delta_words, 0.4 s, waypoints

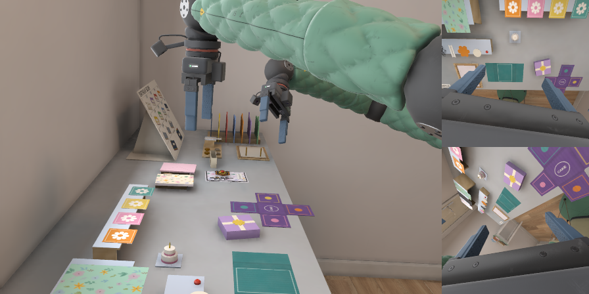R 160 248 1123, -10 71 -70, 55 62 55, 110. L -34 167 815, 0 100 0, 21 0 98, 110. Base. Camera 490, 1 27 96, 100 -6 0

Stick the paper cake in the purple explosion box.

R left 12 down 31 away 2 tipaway 21 ccw 16 tipleft 6 L down 1 tipaway 0 B500500500
